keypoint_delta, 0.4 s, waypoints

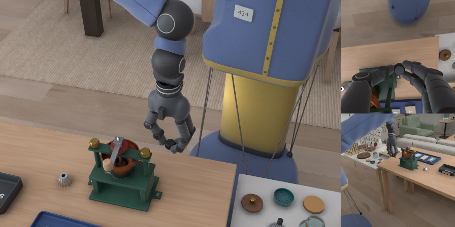R -7 796 774, 0 100 1, 91 0 -41, 19, tips 0 -21 177, 15 20 178, -15 21 178. Camera 925, 0 67 74, 100 0 0

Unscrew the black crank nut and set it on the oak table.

R500573501513499493487499504t500511496i500491497m500491497
